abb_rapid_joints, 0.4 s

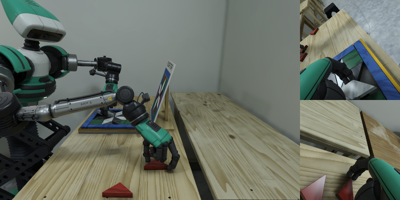R joints 72 53 -49 75 45 -70 40, 678 -422 820, 0 0 -100, 91 -41 0, 58, tips 15 10 124, 24 83 125, 7 83 125, -10 40 65, -21 39 59. L joints 98 31 -86 105 99 -62 -18, 435 -53 849, -7 7 -100, 0 100 7, 33, tips 15 -23 124, 24 -71 125, 6 -71 125, -10 -43 56, -22 -42 51. Torso joints 155. Base. Camera 652 -926 1155, -1 96 -27, 100 1 0
T_ROB_R: MoveAbsJ [72.1,53.1,-48.7,75.2,44.7,-69.8,40.2], vmax, fine, tool0;
T_ROB_R: g_MoveTo 58.2;
T_ROB_R: Set_thumb [14.9,10.2,124.3];
T_ROB_R: Set_index [23.9,83.4,125.2];
T_ROB_R: Set_middle [6.8,83.3,125.3];
T_ROB_R: Set_ring [-9.6,40.1,65.5];
T_ROB_R: Set_little [-21.3,39.0,59.4];
T_ROB_L: MoveAbsJ [98.3,30.8,-85.8,105.0,99.0,-61.7,-17.7], vmax, fine, tool0;
T_ROB_L: g_MoveTo 33.0;
T_ROB_L: Set_thumb [15.3,-22.6,124.1];
T_ROB_L: Set_index [23.9,-70.5,125.2];
T_ROB_L: Set_middle [6.2,-70.7,125.4];
T_ROB_L: Set_ring [-10.4,-43.2,55.6];
T_ROB_L: Set_little [-21.9,-41.9,50.5];
Set_torso [154.9];
Set_base [0.0,0.0,0.0];

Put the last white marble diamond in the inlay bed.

T_ROB_R: MoveAbsJ [71.9,52.9,-48.7,75.0,44.6,-69.7,40.3], vmax, fine, tool0;
T_ROB_R: g_MoveTo 58.3;
T_ROB_R: Set_thumb [15.0,9.8,124.3];
T_ROB_R: Set_index [23.8,83.5,125.2];
T_ROB_R: Set_middle [6.7,83.5,125.3];
T_ROB_R: Set_ring [-9.6,40.1,64.8];
T_ROB_R: Set_little [-21.0,39.0,59.5];
T_ROB_L: MoveAbsJ [96.3,35.0,-85.6,110.3,94.6,-55.8,-18.0], vmax, fine, tool0;
T_ROB_L: g_MoveTo 18.4;
T_ROB_L: Set_thumb [16.0,-36.1,120.7];
T_ROB_L: Set_index [23.4,-63.3,124.3];
T_ROB_L: Set_middle [6.5,-63.2,123.3];
T_ROB_L: Set_ring [-10.7,-43.6,55.4];
T_ROB_L: Set_little [-21.4,-41.8,50.5];
